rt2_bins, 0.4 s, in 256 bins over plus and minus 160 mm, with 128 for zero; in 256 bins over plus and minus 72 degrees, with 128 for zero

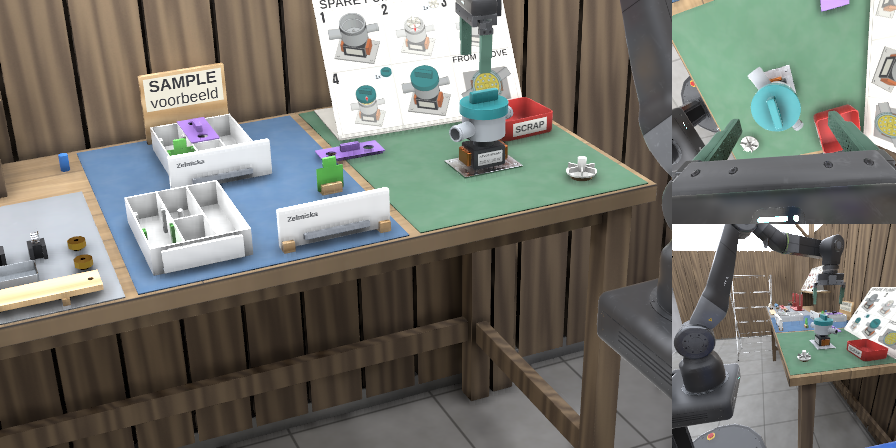R 610 124 213, -1 1 -100, 98 -18 -1, 110. Base. Camera -1159 1039 850, 85 -30 -44, -35 -93 -5

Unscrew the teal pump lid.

0 134 124 117 127 128 120 0 128 128 128
